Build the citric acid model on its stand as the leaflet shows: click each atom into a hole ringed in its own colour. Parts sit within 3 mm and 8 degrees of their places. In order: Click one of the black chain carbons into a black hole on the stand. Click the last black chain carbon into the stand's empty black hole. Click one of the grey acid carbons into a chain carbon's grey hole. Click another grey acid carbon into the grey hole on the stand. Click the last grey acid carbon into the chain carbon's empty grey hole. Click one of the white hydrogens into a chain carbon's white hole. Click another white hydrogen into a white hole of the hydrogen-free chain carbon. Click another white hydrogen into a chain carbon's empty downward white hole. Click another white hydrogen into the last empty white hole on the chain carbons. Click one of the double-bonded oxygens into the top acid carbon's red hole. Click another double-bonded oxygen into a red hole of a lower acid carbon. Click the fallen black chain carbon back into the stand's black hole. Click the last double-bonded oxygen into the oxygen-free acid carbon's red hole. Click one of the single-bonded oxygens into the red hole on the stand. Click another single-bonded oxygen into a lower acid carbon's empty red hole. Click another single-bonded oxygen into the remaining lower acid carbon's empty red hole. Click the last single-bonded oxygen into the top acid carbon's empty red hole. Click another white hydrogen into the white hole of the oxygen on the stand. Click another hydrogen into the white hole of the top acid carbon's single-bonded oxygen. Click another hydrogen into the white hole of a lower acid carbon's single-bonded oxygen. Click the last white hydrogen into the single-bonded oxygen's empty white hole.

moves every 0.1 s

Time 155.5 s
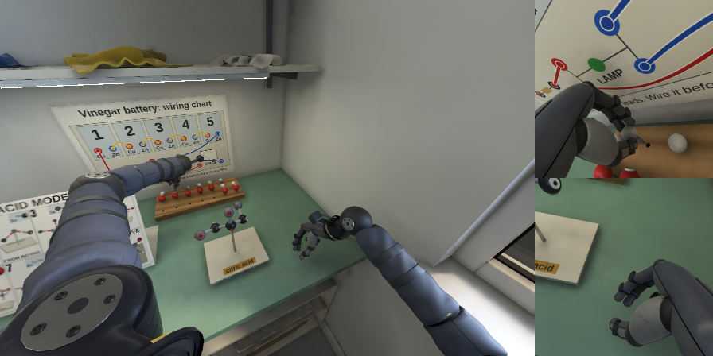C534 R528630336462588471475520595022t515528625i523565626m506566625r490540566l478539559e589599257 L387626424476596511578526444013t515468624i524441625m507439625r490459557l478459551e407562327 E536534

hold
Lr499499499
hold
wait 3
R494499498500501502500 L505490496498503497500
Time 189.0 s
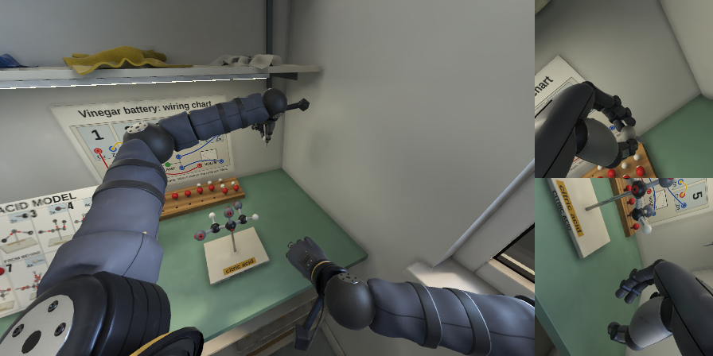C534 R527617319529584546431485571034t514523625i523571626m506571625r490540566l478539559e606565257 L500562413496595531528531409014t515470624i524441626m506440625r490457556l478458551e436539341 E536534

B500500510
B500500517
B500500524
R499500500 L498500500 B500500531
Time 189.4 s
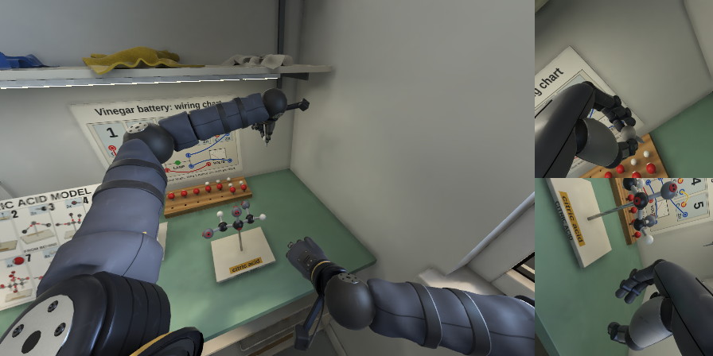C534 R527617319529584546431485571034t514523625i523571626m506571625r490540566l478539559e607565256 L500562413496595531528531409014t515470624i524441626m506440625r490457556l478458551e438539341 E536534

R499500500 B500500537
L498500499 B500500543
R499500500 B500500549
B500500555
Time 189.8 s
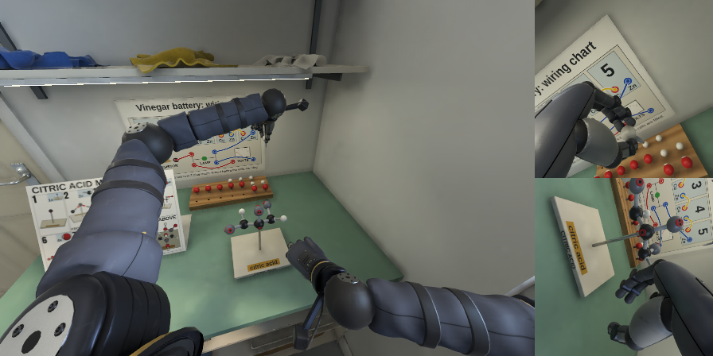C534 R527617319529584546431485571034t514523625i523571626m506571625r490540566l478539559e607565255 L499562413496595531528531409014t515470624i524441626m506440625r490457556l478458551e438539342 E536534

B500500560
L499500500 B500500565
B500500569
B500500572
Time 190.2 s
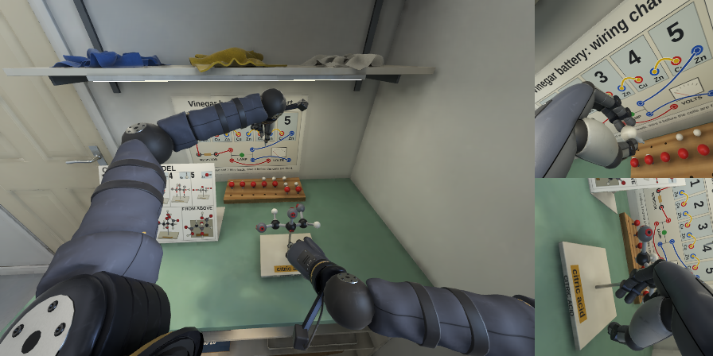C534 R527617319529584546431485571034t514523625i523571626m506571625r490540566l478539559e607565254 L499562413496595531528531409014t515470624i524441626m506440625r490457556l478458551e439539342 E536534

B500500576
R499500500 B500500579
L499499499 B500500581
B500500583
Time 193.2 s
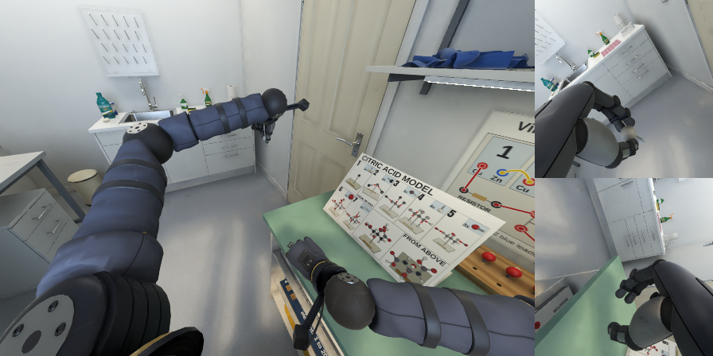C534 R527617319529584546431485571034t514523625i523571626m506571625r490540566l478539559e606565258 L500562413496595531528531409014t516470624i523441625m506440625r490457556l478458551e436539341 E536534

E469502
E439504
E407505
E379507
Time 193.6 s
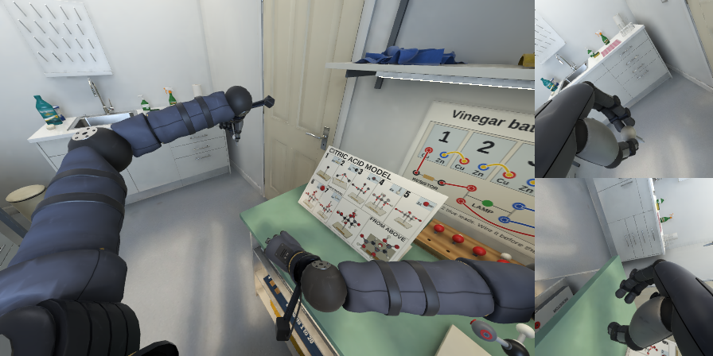C535 R507617323519584551418485555034t514523625i523571626m506571625r490540566l478539559e597565279 L460562409490595530546531417014t516470624i523441625m506440625r490457556l478458551e414539324 E524535

E359508
E348509
Lt500491498 E347509
E356508
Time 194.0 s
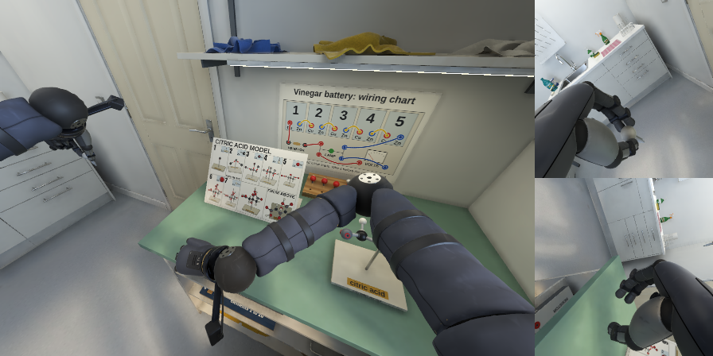C536 R456616312490584554401485505034t514523625i523571626m506571625r490540566l478539559e556564321 L372561361476595520583531453014t515470624i523441625m506440625r490457556l478458551e376538265 E492536

E375507
E403506
E437504
hold
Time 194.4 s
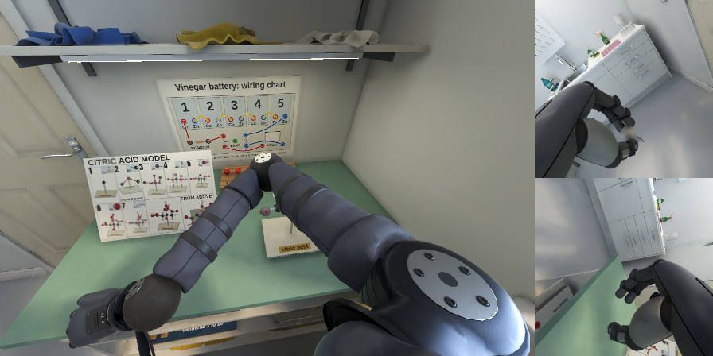C538 R420616278464584541412485455034t514523625i523571626m506571625r490540566l478539559e502564336 L322560279469595506595531501014t515470624i523441625m506440625r490457556l478458551e373537197 E462538

hold
hold
hold
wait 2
R500499501 L502500502
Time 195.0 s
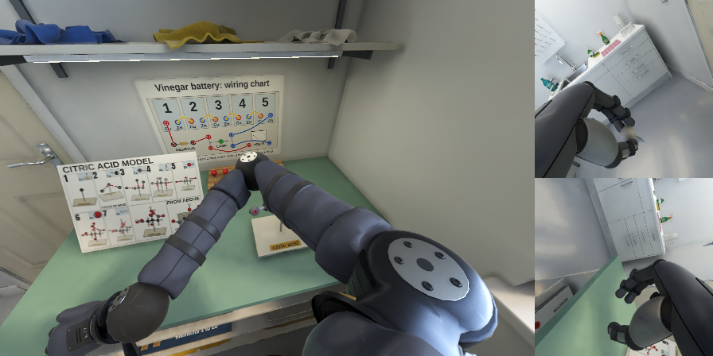C538 R416616272461584539416485448034t514523625i523571626m506571625r490540566l478539559e493563336 L319560265468595503595531508014t515470624i523441625m506440625r490457556l478458551e376537188 E458538

R498495504504499502500 L508499508499503499500
R494491508508498504500 L515499515499507498500
R491485512513497506500 L524498523498510498500
R488480516517497509500 L531498530497513497500
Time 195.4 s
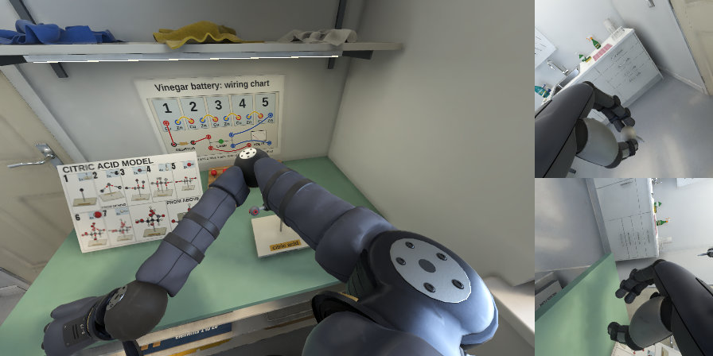C538 R413611275456577547418487444034t514523625i523571626m506571625r490540566l478539559e493560336 L325560271471596504596529499014t515470624i523441625m506440625r490457556l478458551e376537190 E458538

R486475520521497510500 L538498535497516496500e502492515
R485472522523497510500 L543498538497517496500
R484470522525498510500e495472496 L547498537496518497500
R484469521526499510500e494473494 L548498536496518497500
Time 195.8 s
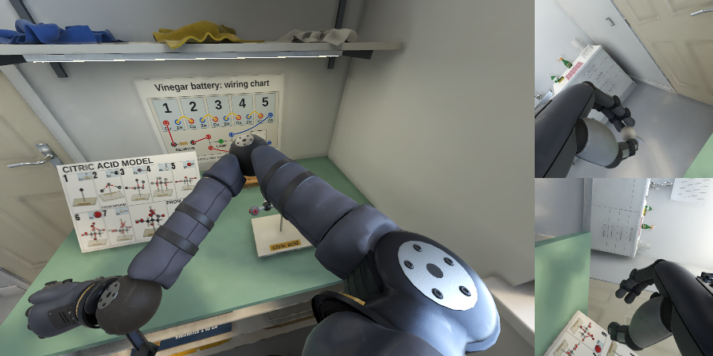C538 R407600284445554564422493438034t514523625i523571626m506571625r490540566l478539559e491550335 L340559285477597506594524477014t515470624i523441625m506440625r490457556l478458551e377534198 E458538

R485469519526500510500e493475492 L548499535497518496500
R487469517526501508500 L549500533497518496500
R489468515526502507500 L550500531497518496500
R491469513526503506500 L551502527497518497500
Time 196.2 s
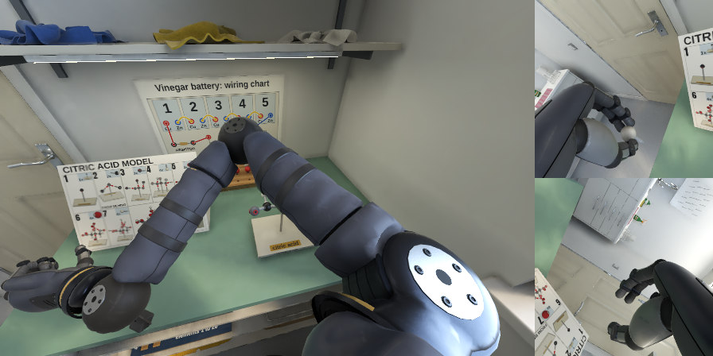C538 R401586293440518578422508438034t514523625i523571626m506571625r490540566l478539559e488540331 L362559300483598506586518451014t515470624i523441625m506440625r490457556l478458551e378532208 E458538

R494471510524504505500 L548505522497516497500e505496517
R496475508521505504500 L544507516497514497500
R497481506517505502500 L537508510497512497500
R498486505513505501500e495494493 L531509505497509497500
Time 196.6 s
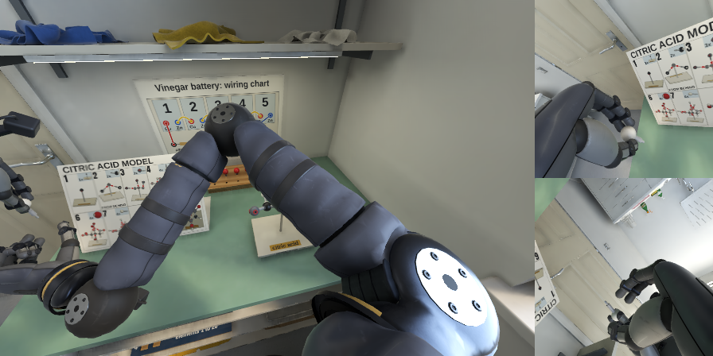C538 R398572297446484583417523450034t514523625i523571626m506571625r490540566l478539559e485532325 L384562309489599504571511431014t515470624i523441625m506440625r490457556l478458551e380531214 E458538

R496491508507503501500e500503501 L524508502497507497500
R494495510503501500500e504506506 L517507501498505498500
R496498508 L509504501
hold
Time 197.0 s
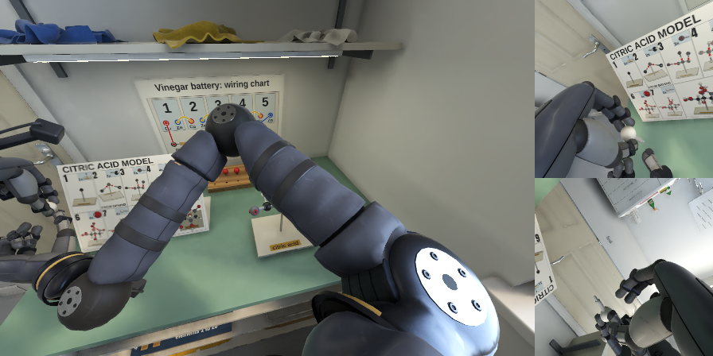C538 R397568301448478583415526454034t514523625i523571626m506571625r490540566l478539559e485533326 L392565310492600502566507425014t515470624i523441625m506440625r490457556l478458551e381532216 E458538

hold
hold
hold
R497498506499500501500
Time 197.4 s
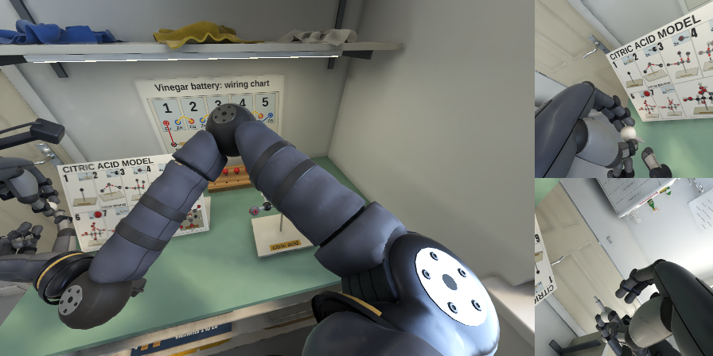C538 R397569301448478583415526454034t514523625i523571626m506571625r490540566l478539559e485533327 L392565310492600502566507425014t515470624i523441625m506440625r490457556l478458551e381532217 E458538

R494497512499500502500
R493496513500501502500
R494497511
R494497509 Li500504499
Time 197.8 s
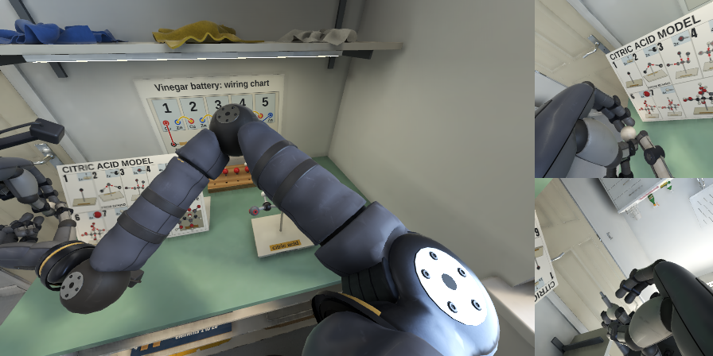C538 R394567306450477583414524455034t514523625i523571626m506571625r490540566l478539559e487534328 L392565310492600502566507425014t515470624i523441625m506440625r490457556l478458551e381532216 E458538

R495497508
R497498505
hold
hold
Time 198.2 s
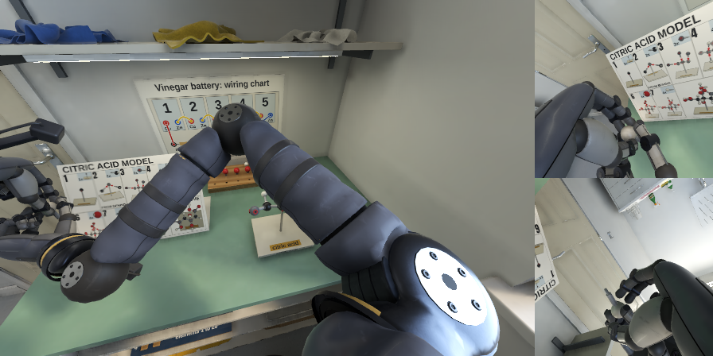C538 R392566308449477583414524455034t514523625i523571626m506571625r490540566l478539559e487534328 L392565310492600502566507425014t515470624i524441625m506440625r490457556l478458551e381532216 E458538

Rt501504500i500495500m500496500
Rt501505500i500494500m500495500
Rt500505500i500494500m500495500
Rt500505500i500494500m500495500
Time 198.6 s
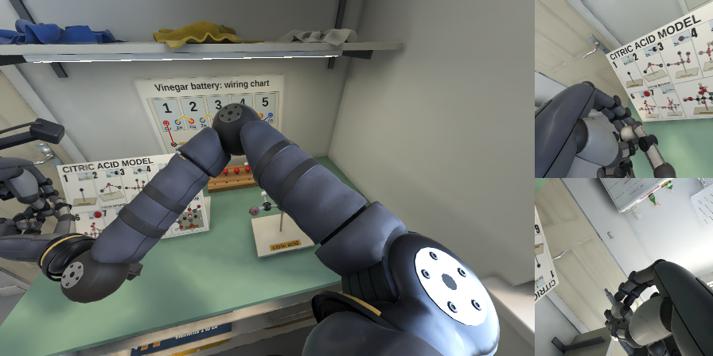C538 R392566308449477583414524454023t515528625i523565626m506566625r490540566l478539559e488534329 L392565310492600502566507425014t515470624i524441625m506440625r490457556l478458551e381532216 E458538

Rt500505500i500494500m500495500
Rt500505500i500494500m500495500
Rt500500499i500499500m500495500
Ri500499499m500494500
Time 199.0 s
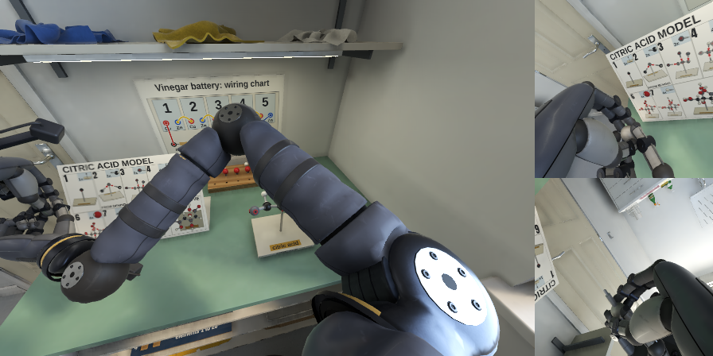C538 R392566308449477583414524454017t515530625i524562626m506562626r490540566l478539559e488534329 L392565310492600502566507425014t515470624i524441625m506440625r490457556l478458551e381532216 E458538

Rm500494500
Rm500493499
Rt500503500i500497500m500498499
Rt500507499i499495499m500497498r500500498l501500499
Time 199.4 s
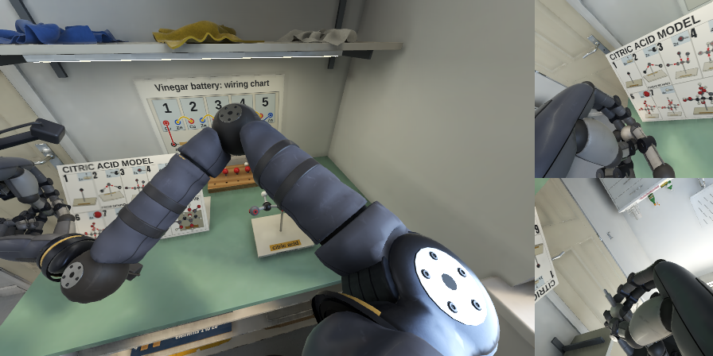C538 R392566308449477583414524454016t515529624i524561626m506558626r490540566l478539559e487534329 L392565310492600502566507425014t515470624i524441625m507439625r490457556l478458551e381532216 E458538

Rt501509498i499494498m500496497r500500497l501501497
Rr500500497
Rt501509498i499494498m500495498r500500497l501500497 Lt502491498
Rr500500497l500500498
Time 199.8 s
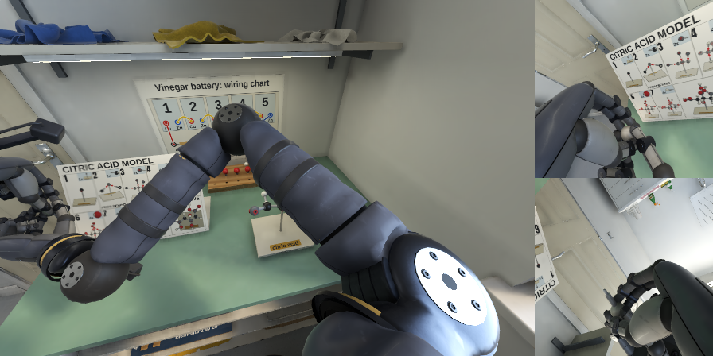C538 R392566308449477583414524454015t515530624i524561626m506558626r490540562l479539556e487534329 L392565310492600502566507425014t515470624i524441625m507440625r490457556l478458551e381532216 E458538

Rr500500497l500500498
Lt501493498i499504499m499504499
Ri499493498r500500497l500501498 Lt500498500i500501500m500501500
Lt500501500i500499500m500499500
Lt500502500i500498500m500498500
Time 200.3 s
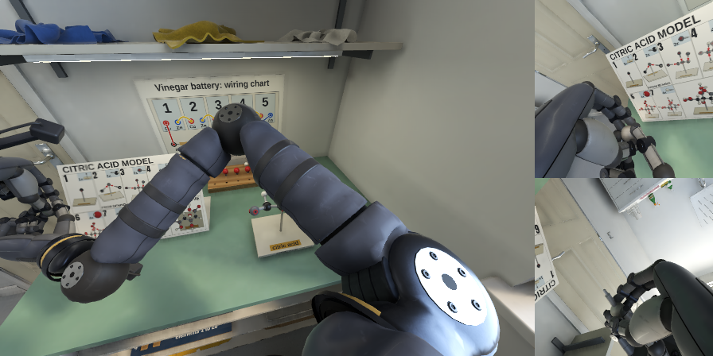C538 R392566308449477583414524454015t515530624i524561626m506558626r490540559l479540553e488534329 L392565310492600502566507425016t515471625i525440626m506439626r490457556l478458551e381532216 E458538

Rr500501498l500501498 Lt500503500i500497500m500497500
Rt500506499i499496499m500496499 Lt500504500i500496500m500496500
Rr499502499l500501500 Lt500505500i500491500m500493500r500502504l500502504
Rl500500501 Lt500503500i499493500r500501503l500501503
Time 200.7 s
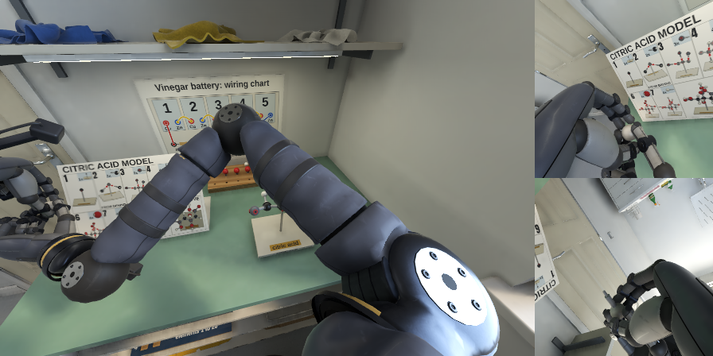C538 R392566308449477583414524455015t515529625i524560626m507558626r490541557l478541552e488534329 L392565310492600502566507425025t515475625i525435626m506434625r490458556l478459551e381532216 E458538

Rr500501501 Lr500502507l501502506
Lr500501504l501500503
Ll500500503
Lr500500502l500500502
hold
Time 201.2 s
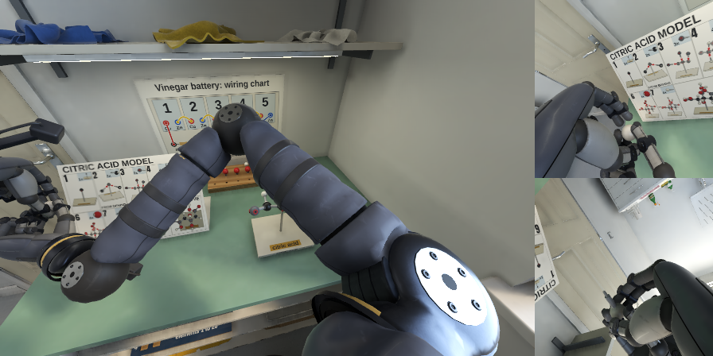C538 R392566308449477583414524454015t515529625i524560626m507558626r490542558l478541552e488534329 L392565310492600502566507425031t515477625i524430626m506430626r490460563l478460558e381532216 E458538

Lr500500502
L501498500r500500502l500500501
Rt501508498 L501491500
L502484499
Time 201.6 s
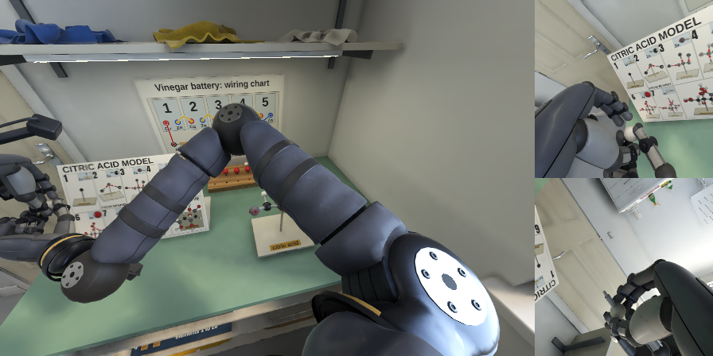C538 R392566308449477583414524454015t515529625i524560626m507558626r490542558l478541552e488534329 L392563310492600502566507425031t515477625i524430626m506430626r490460565l478460559e381531217 E458538

L502480499l501501501
L502481500
L501488500
hold
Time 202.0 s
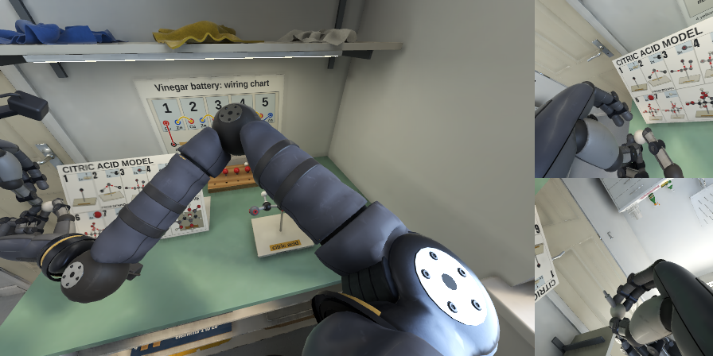C538 R392566308449477583414524454015t515529625i524560626m507558626r490542558l478541552e487534329 L392556309492600502566507425031t515477625i524430626m506430626r490460566l479461560e382528217 E458538

hold
hold
R505504497495503504500e497506500
R511508495489506507500e494513499
R515511496483509509500e493519499
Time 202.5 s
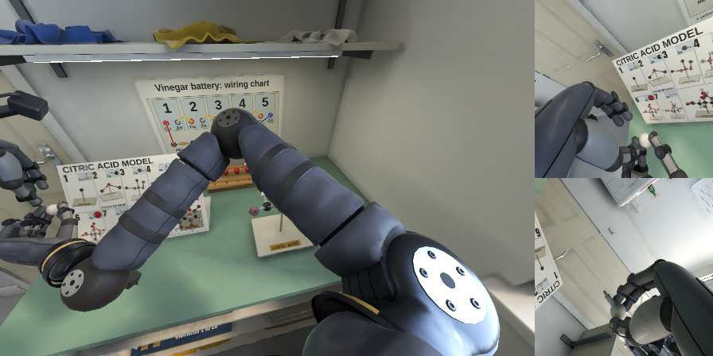C538 R394568307453480586412518456015t515529625i524560626m507558626r490542558l478541552e486537328 L392556309492600502566507425031t515477625i524430626m506430626r490460566l479461560e382528217 E458538

R518513499479513510500e493525500
R521513503476515509500
R522511507474515507500
R521507511473514506500t502508498m499496498
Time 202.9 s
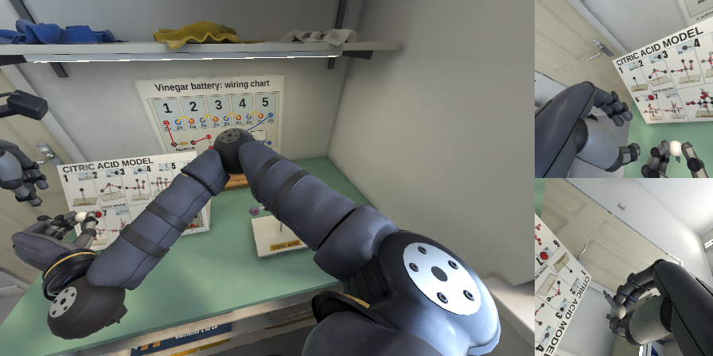C538 R404575309474510596404492474015t515529625i524560626m507558626r490542558l478541552e486547330 L392556309492600502566507425031t515477625i524430626m506430626r490460566l479461560e382528217 E458538

R520503513472514505500t502509498i499496499
R518499515471513503500r499500499l501500499
R517495516471512502500e516509513 Le500500500
R517491518471512502500t501510497i499495498
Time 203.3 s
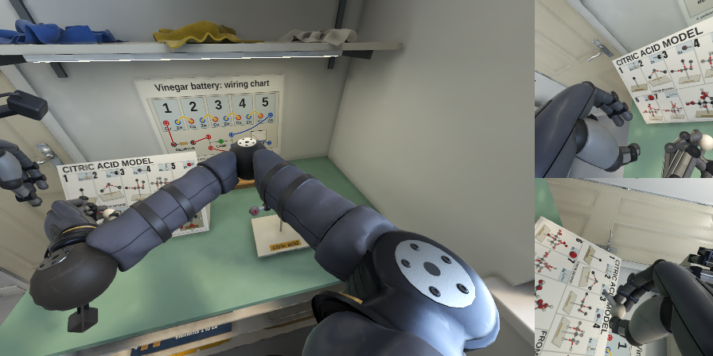C538 R413576315490549587402481500015t516530625i524561626m506558626r490542557l479541552e492554335 L392556309492600502566507425031t515477625i524430626m506430626r490460566l479461560e382528217 E458538

R517489520471511502500r500501499
R518489522470510502500l500500499
R520489524470510502500
R523489527470509502500
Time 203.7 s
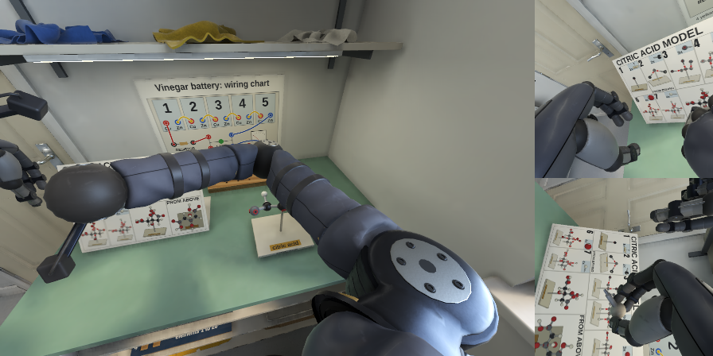C538 R421573323500582557404484524014t516530624i524561625m506558626r490543556l478541551e502559342 L392556309492600502566507425031t515477625i524430626m506430626r490460566l479461560e382528217 E458538

R527490530470508503500e538510516 L502500501500501500500t500495500i500504500m500504500
R531493532470507504500 L510503503501502497500t500495499i500503499m500502499
R534497535470506505500 L520507506502502494500t500496500i500504500m500503500
R536503537469505506500 L530517511502503492500t500496499i500503499m500502499e502507510
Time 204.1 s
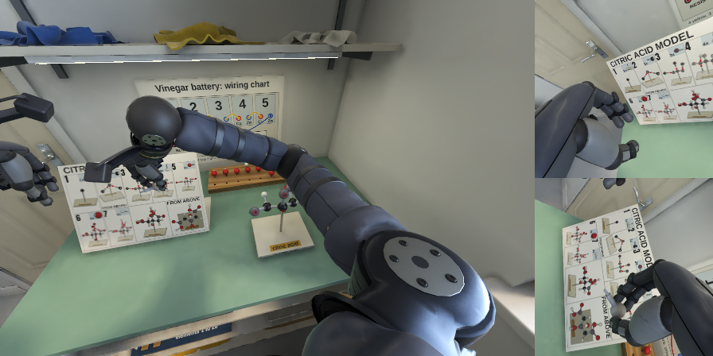C538 R434571335499599515408493539014t516530624i524561625m506558626r490543556l478541551e520566348 L397558311496600503565505424023t515472624i524434625m506433625r490460566l479461560e382530218 E458538

R537509538470504508500 L537526515502504491500t500499500i500501500m500502500e502511513
R538517540471504510500 L542534516502505490500m500501500e501517516
R538524541471504512500 L544537516503505489500t500501500e501521518
R540532540474504514500t500509498r500500499 L546540515503505488500e502524519
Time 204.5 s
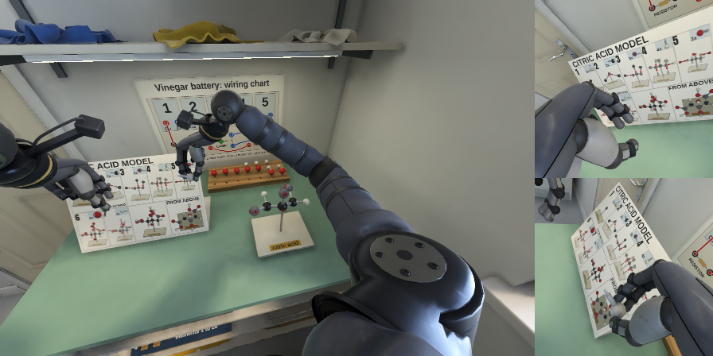C538 R448576348486596476411499546014t516530624i524561625m506558626r490543556l478541551e545577348 L412569317509599506560499420021t515471624i524435625m506435625r490460566l479461560e383536225 E458538

R542537539477504515500 L547540514502505488500e504524520
R543540537481505514500 L547540513502505489500
R543541534484506513500 L547539513503505489500
R544543530486507512500 L547540512503505488500
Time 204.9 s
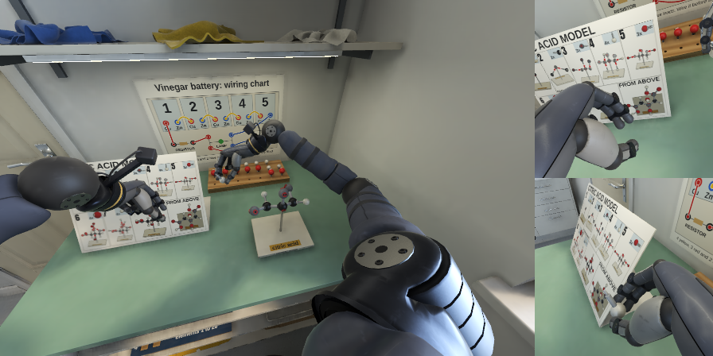C538 R467593366462576447416495554014t515530624i524561625m506558626r490543556l478541551e569587339 L436588324529595508553492415021t515471624i524435625m506435625r490460566l479461560e385547234 E458538

R545544526488507511500 L547540510502505488500
R547544522490507510500 L548539509502504488500
R548544517491508509500 L549538509503504488500e515533518
R550545510492508509500 L549538508503504489500e517533517
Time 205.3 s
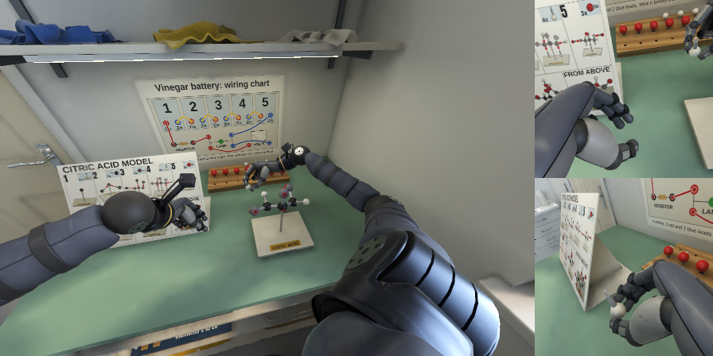C538 R487612376444559442424492564014t515530624i524561625m506558626r490543556l478541551e582594328 L458606328546588509545486412021t515471624i524435625m506435625r490460566l479461560e391562243 E458538

R551544502493508509500 L550538507503504489500e519535516
R552540489495509508500 L551537506502504489500e522538515
R551532478496509507500 L550536505502504489500e524538513
R546522469497508505500 L549532504503503489500e525536510
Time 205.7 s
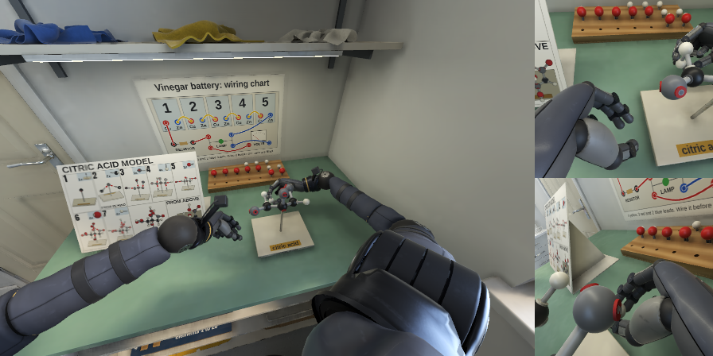C539 R509628373430547446435488575014t515530624i524561625m506558626r490543556l478541551e594601311 L480621331560579508536482409021t515471624i524435625m506435625r490460566l479461560e400577249 E458538

R540513466498508504500 L547528503503503490500e526533509
R532507468499507504500 L542522504503503492500e526528508
R524503473498506505500 L536516505503502494500e526528505
R513496483498504503500 L527511505502501495500e523528500
